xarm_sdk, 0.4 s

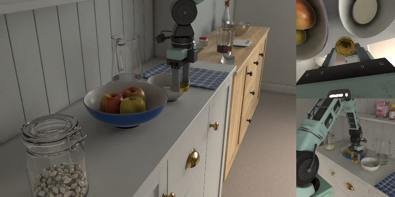R 701 64 96, 0 0 -100, -6 -100 0, 60. Camera 383 913 434, 42 -82 -39, -89 -45 -2
arm.set_servo_cartesian([701.1, 63.6, 95.8, 180.0, 0.0, -3.6])
arm.set_gripper_position(462)

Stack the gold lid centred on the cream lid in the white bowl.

arm.set_servo_cartesian([755.8, 1.1, 120.7, 180.0, 0.1, -3.7])
arm.set_gripper_position(432)
